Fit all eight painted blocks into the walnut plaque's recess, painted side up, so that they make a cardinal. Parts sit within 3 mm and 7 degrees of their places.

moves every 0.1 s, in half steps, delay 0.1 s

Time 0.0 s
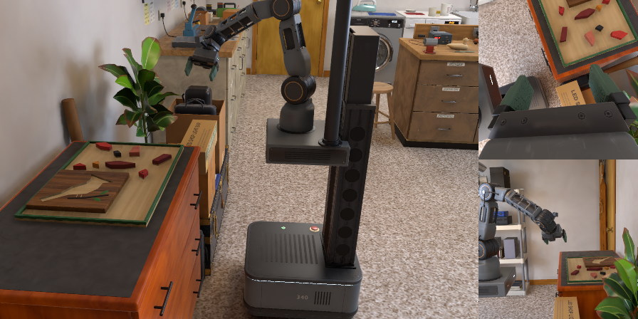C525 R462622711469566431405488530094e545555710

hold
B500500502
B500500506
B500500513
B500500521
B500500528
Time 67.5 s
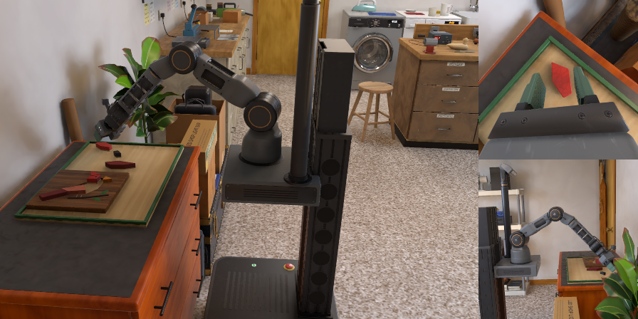C525 R368678685449567554572500569049e457590642

hold
hold
R493506507
R486514514
R486520516
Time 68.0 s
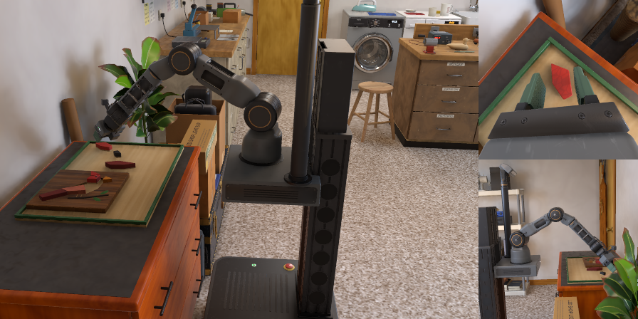C525 R367679686448567554572500570049e456592643

R491520511
R495520505
R498518502500500502500
R500514500
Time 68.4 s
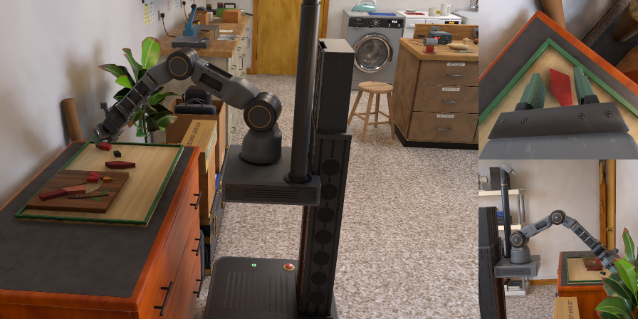C525 R365683688448567554572500569049e454596644

R500510500
R500504500
hold
hold
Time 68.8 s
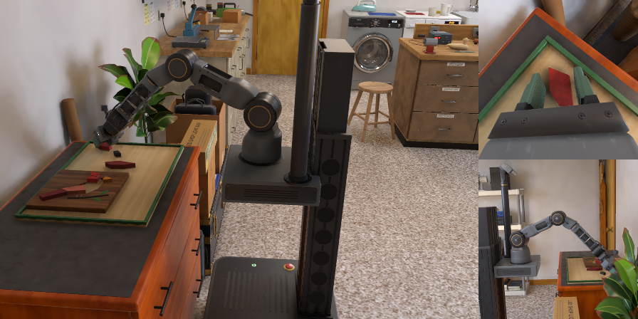C525 R365684688448566554572500569049e453597644

R500500500500500500483
hold
hold
hold
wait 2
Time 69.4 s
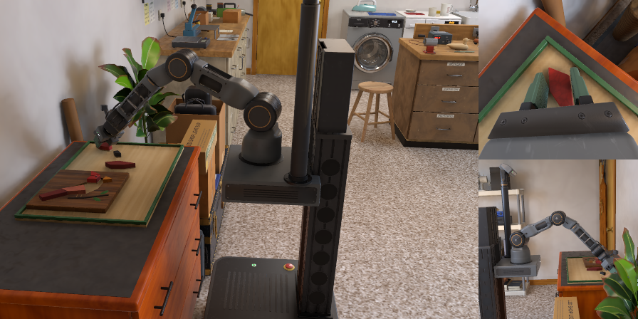C525 R365684688448566554572500569036e453597644

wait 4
R500490500
R501478496500498500500
R502462484500492498500
R504454466499484496500
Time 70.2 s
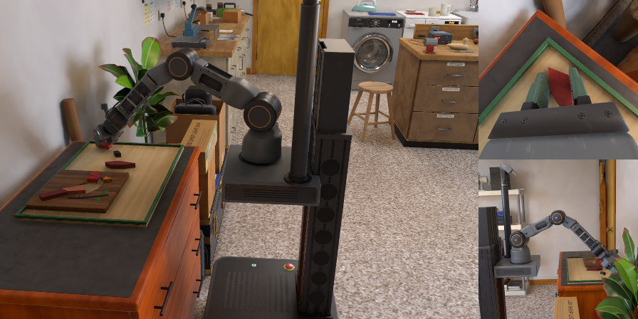C525 R365681687447567553571500570036e455593644

R506452434499468492500
R510462406497452490500
R512472391497442490500
R513482385495440491500
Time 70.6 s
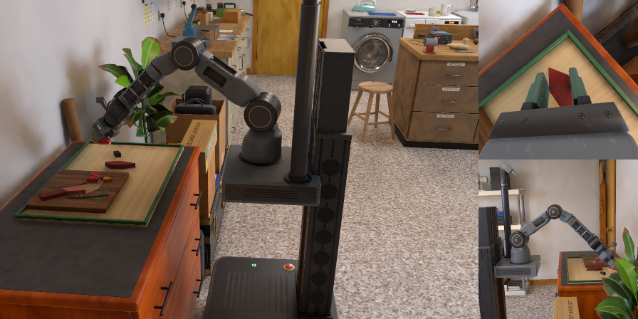C525 R367672672439570537550497587036e462582639

R515488383497440492500
R517494383497440494500
R516498391497444496500
R515500399496446498500
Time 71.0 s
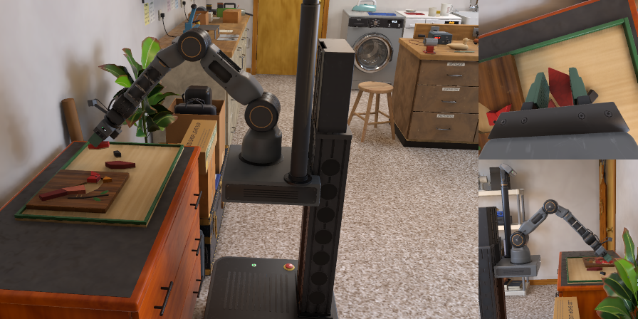C525 R370670648433574508509497600036e466576634

R513500397498446502500
R516502391496442501500
R518504385496440503500
R520506386495440505500
